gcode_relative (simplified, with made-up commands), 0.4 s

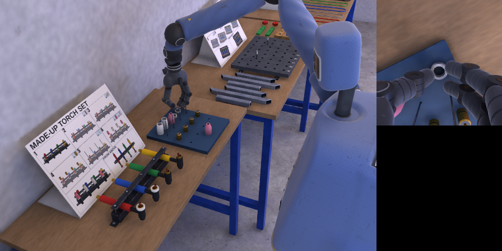R 785 -283 36, -1 0 -100, -42 -91 0, 13, tips 0 -19 177, 15 17 178, -15 17 178. Base. Camera -79 963 998, 45 -68 -58, -86 -52 -5

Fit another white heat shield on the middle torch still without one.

G91 G1 X-0.1 Y0.4 Z-7.9 A0.0 B0.0 C0.0 S1.1
M100 (thumb) 0.0 8.0 0.0
M100 (index) 0.0 -4.1 0.1
M100 (middle) 0.0 -6.5 0.0
